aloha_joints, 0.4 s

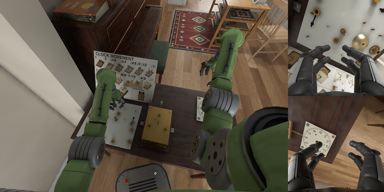R joints 35 22 62 27 58 -145 23, 520 -501 204, 0 0 -100, 100 0 0, 69, tips 18 -43 146, 18 43 147, -18 43 147, -18 -43 147. L joints -16 -3 65 44 49 -133 -20, 524 68 93, 0 0 -100, -8 100 0, 30, tips 19 23 147, 18 -23 146, -18 -23 146, -18 23 147. Torso joints 710. Base. Camera 104 -17 765, 55 -12 -82, -21 -98 0
[-0.285, -0.055, 1.129, 0.766, 0.856, -2.326, -0.350, 0.24, 0.019, 0.023, 0.147, 0.018, -0.023, 0.146, -0.018, -0.023, 0.146, -0.018, 0.023, 0.147, 0.605, 0.388, 1.080, 0.480, 1.015, -2.536, 0.409, 0.55, 0.018, -0.043, 0.146, 0.018, 0.043, 0.147, -0.018, 0.043, 0.147, -0.018, -0.043, 0.147, 0.710, 0.000, 0.000, 0.000]

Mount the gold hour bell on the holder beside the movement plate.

[-0.285, -0.055, 1.129, 0.766, 0.856, -2.325, -0.351, 0.80, 0.019, 0.063, 0.149, 0.018, -0.064, 0.149, -0.018, -0.064, 0.149, -0.018, 0.064, 0.149, 0.605, 0.389, 1.079, 0.480, 1.015, -2.536, 0.409, 0.55, 0.018, -0.043, 0.146, 0.018, 0.043, 0.147, -0.018, 0.043, 0.147, -0.018, -0.044, 0.147, 0.710, 0.000, 0.000, 0.000]
